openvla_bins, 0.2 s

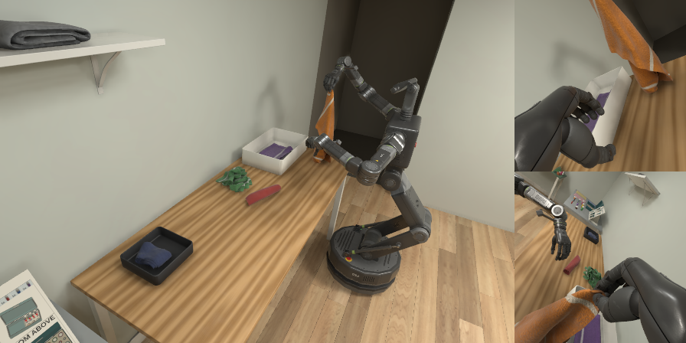R 485 -538 1990, -22 92 32, -63 11 -77, 0, tips 18 50 120, 21 59 126, 4 54 123, -12 51 122, -28 53 109. L 345 -127 1831, -7 60 80, 5 80 -60, 50, tips 15 -14 124, 21 -79 125, 4 -79 125, -13 -80 122, -27 -82 109. Base. Camera 1052, 5 -86 -50

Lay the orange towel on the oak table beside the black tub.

118 149 124 132 126 122 0 128 128 128 128 128 128 128 128 128 128 128 128 128 128 128 126 133 127 127 126 127 132 128 128 128 128 128 128 128 128 128 128 128 128 128 128 128 128 128 128
